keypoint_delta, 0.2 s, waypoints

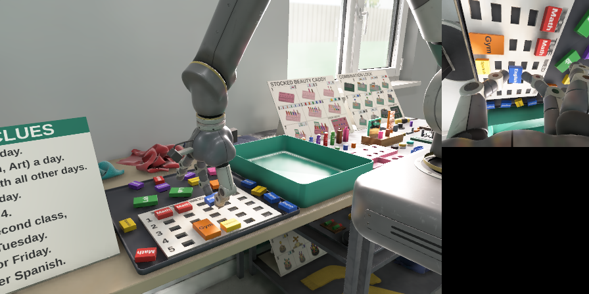R -28 315 656, -1 98 20, -56 -17 81, 24, tips 0 -25 176, 30 111 168, 0 23 178, -30 111 167. Base. Camera 387, -1 29 96, 100 3 0

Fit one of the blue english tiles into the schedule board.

R500502497494496512512501490t500503499i500500500m500496499r500500500 B500500500
